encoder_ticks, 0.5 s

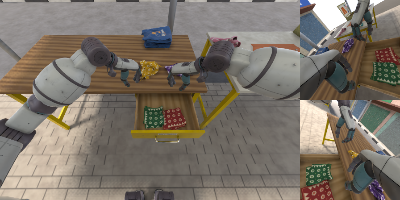R joints 88 60 -74 123 66 -55 15, 616 -144 926, -1 0 -100, 67 74 -1, 33, tips 21 31 153, 30 84 154, 6 84 155. L joints 63 41 -39 118 58 -77 2, 646 99 924, 0 1 -100, -64 77 0, 33, tips 22 -32 153, 30 -84 154, 5 -85 154. Torso joints 460. Base. Head 0 56. Camera 196 0 1407, 56 0 -83, 0 -100 0
3053,2735,1207,3444,2804,1422,2220,33,21,31,153,30,84,154,6,84,155,2759,2515,1605,3391,2707,1167,2074,33,22,-32,153,30,-84,154,5,-85,154,460,0,0,2048,2048,2684

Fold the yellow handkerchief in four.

3063,2642,1214,3347,2695,1366,2392,32,21,32,153,30,84,154,6,84,155,2751,2495,1615,3370,2575,1151,2231,32,22,-32,153,30,-84,154,5,-84,154,460,0,0,2048,2048,2684
